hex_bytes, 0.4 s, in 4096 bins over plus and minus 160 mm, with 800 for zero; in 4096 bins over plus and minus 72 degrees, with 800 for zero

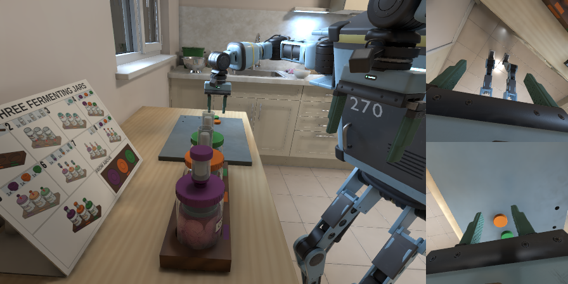R 30 296 998, 0 100 -1, -100 0 3, 52. L 267 152 376, 0 100 0, -37 0 93, 110. Base. Camera 396, 2 41 91, 100 -5 0

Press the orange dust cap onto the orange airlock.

55B7EA9A080080080085E800800800800800800000800800800
